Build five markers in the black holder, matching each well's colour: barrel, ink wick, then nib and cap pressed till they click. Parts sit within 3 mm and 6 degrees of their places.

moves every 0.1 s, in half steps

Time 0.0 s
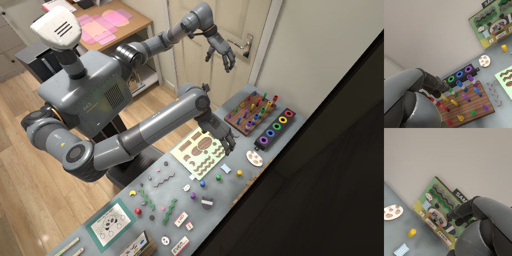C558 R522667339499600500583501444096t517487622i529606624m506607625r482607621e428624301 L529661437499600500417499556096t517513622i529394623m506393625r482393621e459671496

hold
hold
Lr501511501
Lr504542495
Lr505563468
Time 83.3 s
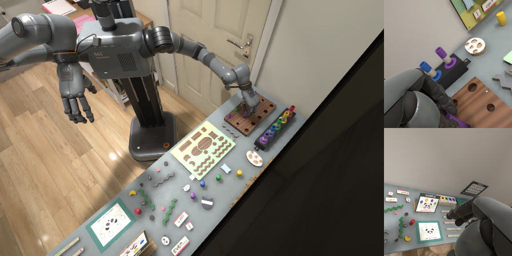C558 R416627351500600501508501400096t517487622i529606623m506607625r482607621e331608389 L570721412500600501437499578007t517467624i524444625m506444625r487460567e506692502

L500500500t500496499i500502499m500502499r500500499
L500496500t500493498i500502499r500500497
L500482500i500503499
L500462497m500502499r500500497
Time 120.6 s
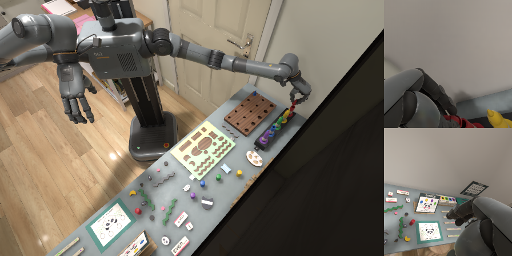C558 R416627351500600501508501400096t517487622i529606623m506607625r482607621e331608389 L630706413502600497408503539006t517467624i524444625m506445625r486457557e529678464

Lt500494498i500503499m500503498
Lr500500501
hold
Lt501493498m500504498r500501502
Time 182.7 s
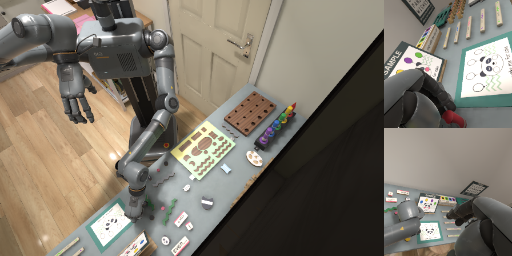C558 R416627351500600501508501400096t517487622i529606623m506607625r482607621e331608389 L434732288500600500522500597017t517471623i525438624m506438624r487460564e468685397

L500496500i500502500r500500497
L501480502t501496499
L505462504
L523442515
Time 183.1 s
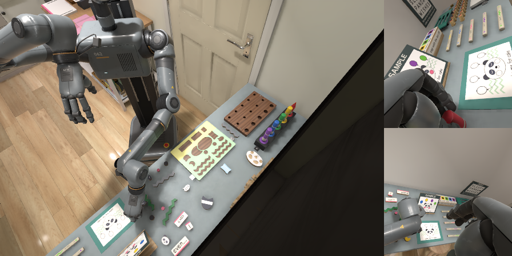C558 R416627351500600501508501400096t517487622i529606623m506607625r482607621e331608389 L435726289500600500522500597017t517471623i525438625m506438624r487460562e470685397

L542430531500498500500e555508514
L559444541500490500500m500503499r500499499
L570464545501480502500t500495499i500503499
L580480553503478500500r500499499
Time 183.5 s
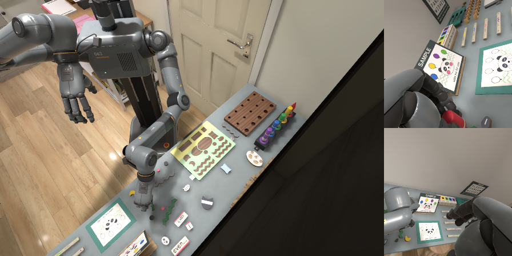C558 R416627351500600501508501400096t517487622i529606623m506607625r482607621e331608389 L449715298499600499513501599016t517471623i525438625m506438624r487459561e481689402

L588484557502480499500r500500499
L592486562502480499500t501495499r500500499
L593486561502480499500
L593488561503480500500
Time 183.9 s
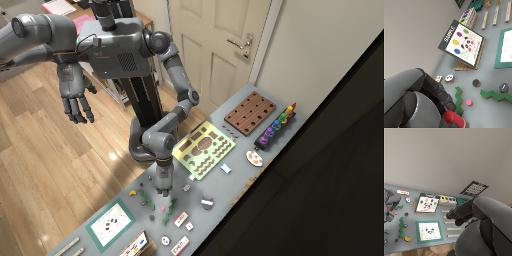C558 R416627351500600501508501400096t517487622i529606623m506607625r482607621e331608389 L466712309500600499500501600016t517471623i525438625m506438624r487459560e493695414

L593488561503482500500
L593486561502482499500
L592486559500480500500
L592486559500480500500
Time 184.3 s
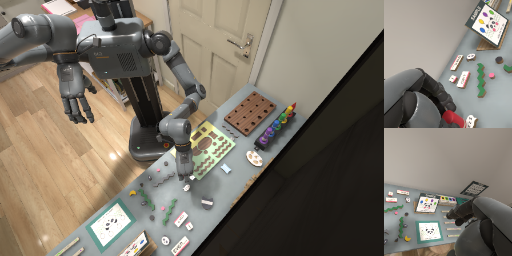C558 R416627351500600501508501400096t517487622i529606623m506607625r482607621e331608389 L489709323500600499483501599016t517471623i525438625m506439624r487459560e502698426

L593486561503482500500
L592486559503482500500
L592486559502480499500
L590486559502480499500e530496552
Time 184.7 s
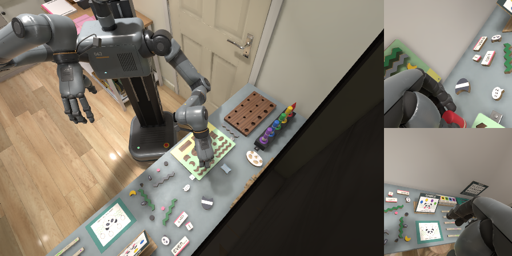C558 R416627351500600501508501400096t517487622i529606623m506607625r482607621e331608389 L509706336500600500469500595016t517471623i525438625m506439624r487459560e509699437

L591484560502482499500
L592484559500482500500
L591486557500482500500
L591486557502480499500
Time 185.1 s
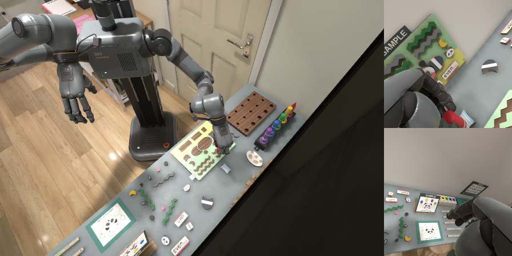C558 R416627351500600501508501400096t517487622i529606623m506607625r482607621e331608389 L527703347499600500458500591016t517471623i525438625m506439624r487459560e514698448

L591484557502480499500
L591484557500482500500
L592484559500482500500
L592486559502480499500
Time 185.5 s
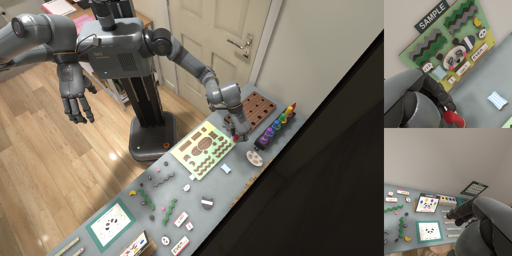C558 R416627351500600501508501400096t517487622i529606623m506607625r482607621e331608389 L549700362499600500444499583016t517471623i525438625m506439624r487459560e516697456

L591486557502480499500
L591484557502482499500
L592484559500482500500
L591486560500480500500
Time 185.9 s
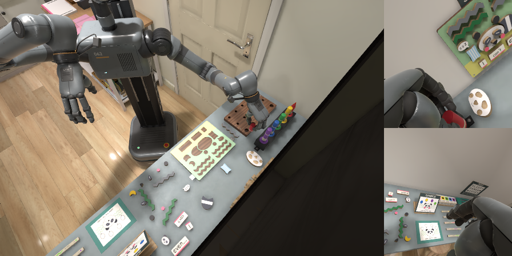C558 R416627351500600501508501400096t517487622i529606623m506607625r482607621e331608389 L569697374499600500433499574016t517471623i525438625m506439624r487459560e519694460

L591486557502480499500
L591484557502480499500
L591484557500480500500
L592484559499482498500
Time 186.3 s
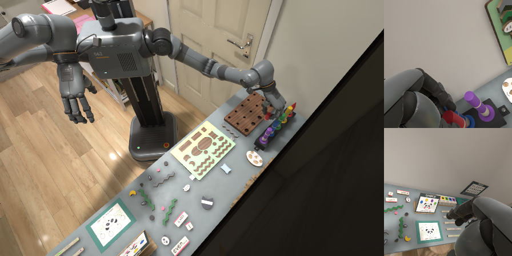C558 R416627351500600501508501400096t517487622i529606623m506607625r482607621e331608389 L587694385498600501424498565016t517471623i525438625m506439624r487459560e522690462

L592484559500482497500
L592484559502480499500e524464505
L592484559502480499500e524460502
L592484559500480497500e523458498
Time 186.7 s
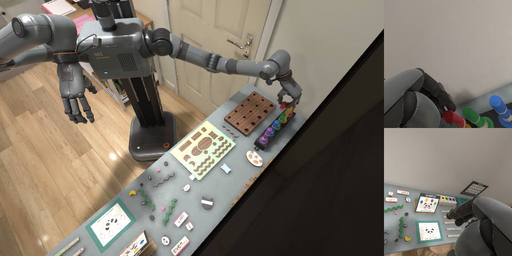C558 R416627351500600501508501400096t517487622i529606623m506607625r482607621e331608389 L607691398498600501415498553016t517471623i525438625m506439624r487459560e527682463

L588484557499482498500
L578488550499480498500
L565492542502480499500
L552506534502486499500
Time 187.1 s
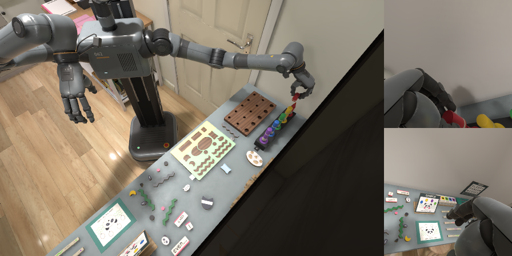C558 R416627351500600501508501400096t517487622i529606623m506607625r482607621e331608389 L626688410498600501408498539016t517471623i525438625m506439624r487459560e531673460

L542518527
L525532514
L511532505
L503522500
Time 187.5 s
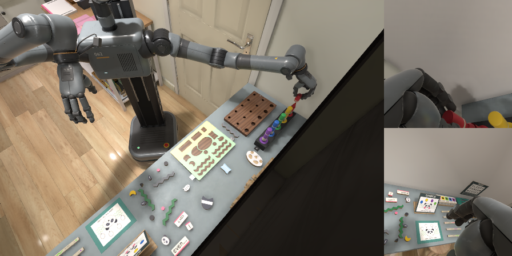C558 R416627351500600501508501400096t517487622i529606623m506607625r482607621e331608389 L630695413498600501408498538016t517471623i525438625m506439624r487459560e532671459

L500506500
hold
hold
L500508497498500497500t501492498i500504499m500503499
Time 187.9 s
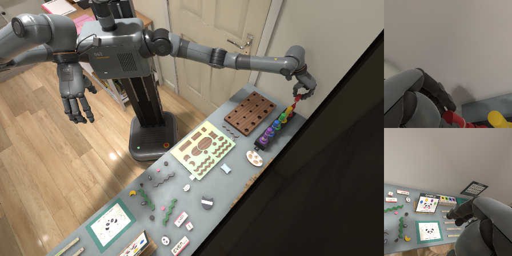C558 R416627351500600501508501400096t517487622i529606623m506607625r482607621e331608389 L630695413499600501408498538016t517471623i525438625m506439624r487459560e532672459

L501520494496500495500t502483495i499508497m500508497
L501532494t503473490i499513495m500512495r500500499
L502538499t503472489i499514494m500513494r500499498
L500536500i499514495m500513494r500499498
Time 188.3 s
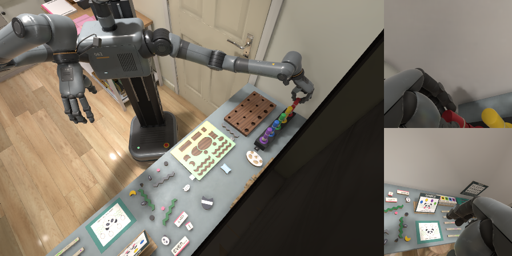C558 R416627351500600501508501400096t517487622i529606623m506607625r482607621e331608389 L631702412501600499408501538013t517469623i525439624m506439624r487458559e530675460

L498530501t503476491i499512496m500512495r500499498
L500534500t502482494i499509497m500510496r500499498
L500540500i499510497
L498544501t502480493i499511496
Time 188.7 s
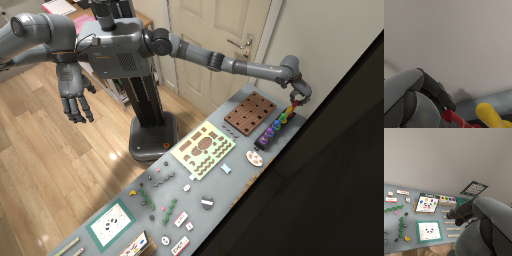C558 R415626351500600501508501400096t517487622i529606623m506607625r482607621e331608389 L631706412502600499408502538013t517469623i525439624m506439624r486457557e529678460

L501554502t503477492i499512496m500512495
L504554502t503474490i499513495m500513494
L504550502t503473489i499513495m500514494
L504528502
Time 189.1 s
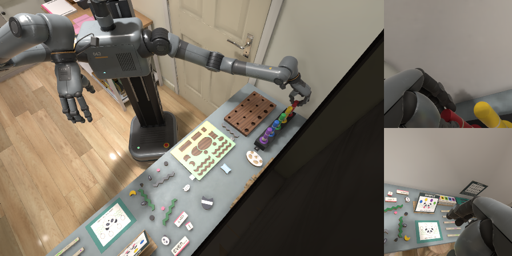C558 R415626351500600501508501400096t517487622i529606623m506607625r482607621e331608389 L630707412503600498408504538013t517468622i525439624m506439624r486457556e529678460

L502504503
L501486502
L501474502
L498472501
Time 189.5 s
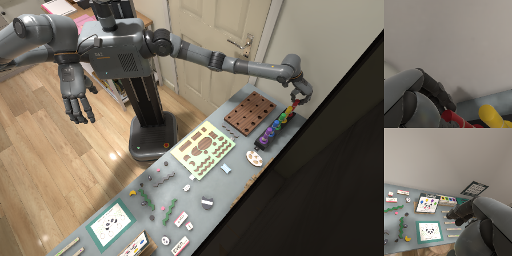C558 R417627351500600501508501400096t517487622i529606623m506607625r482607621e331608389 L631704412501600499408501538013t517469623i525439624m506439624r486457556e530677460

hold
hold
hold
hold
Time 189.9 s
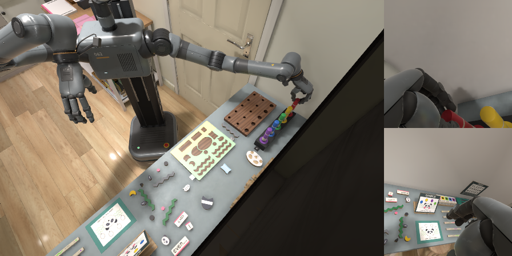C558 R416626351500600501508501400096t517487622i529606623m506607625r482607621e331608389 L630703412501600499408501538013t517469623i525439624m506439624r486457556e530676460

hold
hold
L500510500
L500522500t502479493i499510497m500511496
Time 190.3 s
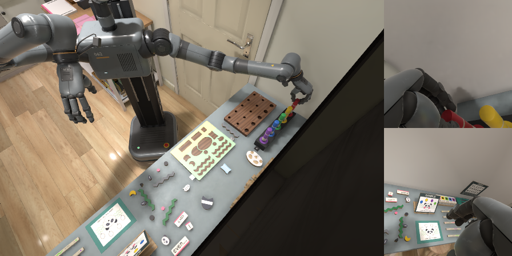C558 R416626351500600501508501400096t517487622i529606623m506607625r482607621e331608389 L631704412501600499408501538013t517469623i525439624m506439624r486457556e530677460

L500520500t501493498i500503499m500504499
L500510500t500501500i500499500m500499500
Lt500501500
Lt500501500i500499500m500498500
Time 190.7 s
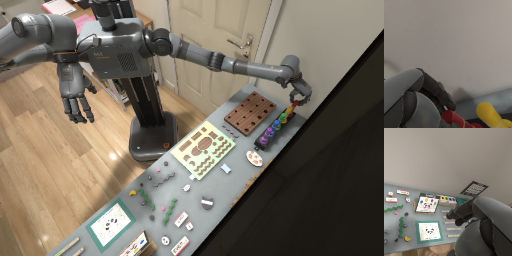C558 R416627351500600501508501400096t517487622i529606623m506607625r482607621e331608389 L630706412501600499408501538017t517471623i525437624m506437624r486457556e529678460

Lt500501500i500498500m500498500
Lt500505500i501494500m500493500r500501502
Lt500506500i501492500m500492500r500501505
Li501494500m500494500r500501505
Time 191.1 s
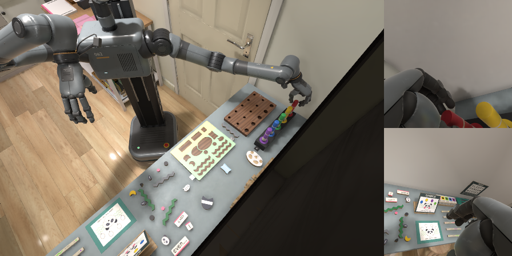C558 R416627351500600501508501400096t517487622i529606623m506607625r482607621e331608389 L631706412501600499408501538029t517476623i526431624m506430624r487458560e529678460

Li500498500m500498500r500501505
L500492500r500501505
L500478500m500501500r500501504
L500456500t500506500i501494500m500494500r500501503
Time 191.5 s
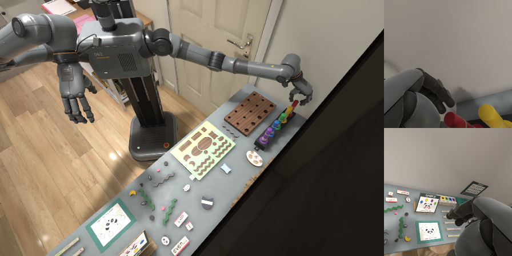C558 R416627351500600501508501400096t517487622i529606623m506607625r482607621e331608389 L631704412501600499408501538031t517477623i526430624m506429624r487459565e530677460

L498432501t500509500i501490500m500491500
L485418503t500508501
L464420509
L445434516e494512536
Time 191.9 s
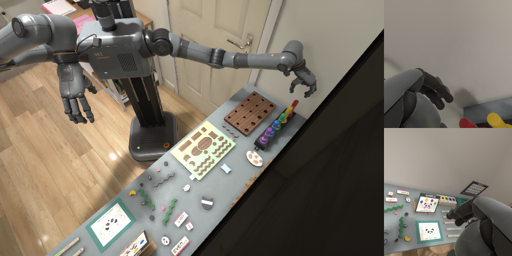C558 R416627351500600501508501400096t517487622i529606623m506607625r482607621e331608389 L626687414501600499408502538050t516486624i527420624m506420625r487460566e531674462

L432446519
L437462519
L455476513
L475488506
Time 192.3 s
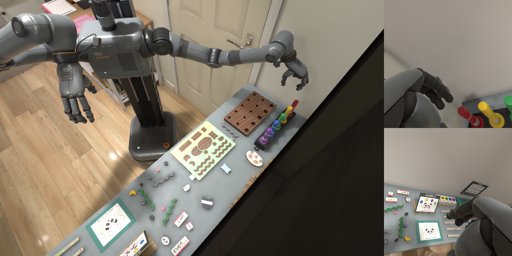C558 R416626351500600501508501400096t517487622i529606623m506607625r482607621e331608389 L615679417502600499408502538050t516487624i527420624m506420625r487460566e529679468

L490496503
hold
hold
hold
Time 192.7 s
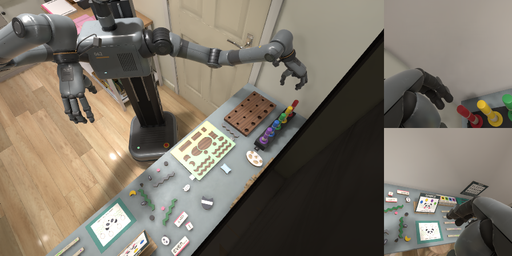C558 R416627351500600501508501400096t517487622i529606623m506607625r482607621e331608389 L614679417501600499408501538050t516487624i527420624m506420625r487460566e529679468

hold
hold
hold
hold
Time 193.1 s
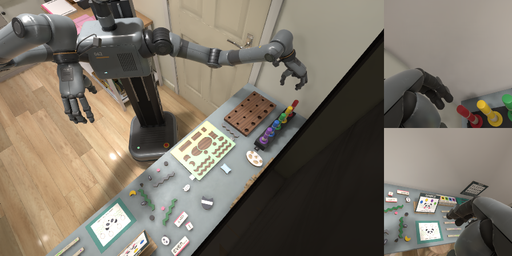C558 R416627351500600501508501400096t517487622i529606623m506607625r482607621e331608389 L614679417501600499408501538050t516487624i527420624m506420625r487460566e529679468

done
